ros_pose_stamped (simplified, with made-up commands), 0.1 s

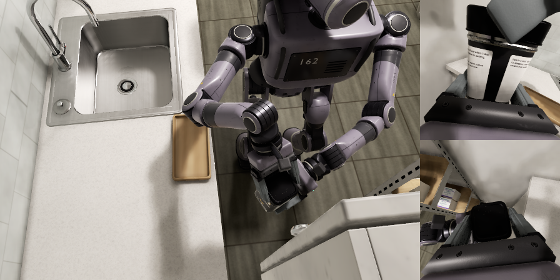R 569 -234 265, 53 24 -81, 42 -91 0, 81. L 566 -243 165, 42 -90 -12, -90 -43 6, 78. Camera 799 -415 1063, -43 2 -90, 10 99 -2
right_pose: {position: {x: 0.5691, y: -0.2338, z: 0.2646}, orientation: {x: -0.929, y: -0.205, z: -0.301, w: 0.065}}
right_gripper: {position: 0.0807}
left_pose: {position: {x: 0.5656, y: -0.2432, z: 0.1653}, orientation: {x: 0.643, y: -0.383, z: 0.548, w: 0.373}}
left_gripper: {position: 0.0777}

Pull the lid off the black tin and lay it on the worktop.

right_pose: {position: {x: 0.5686, y: -0.2337, z: 0.2650}, orientation: {x: -0.930, y: -0.204, z: -0.300, w: 0.065}}
right_gripper: {position: 0.0706}
left_pose: {position: {x: 0.5658, y: -0.2433, z: 0.1661}, orientation: {x: 0.643, y: -0.382, z: 0.549, w: 0.373}}
left_gripper: {position: 0.0675}
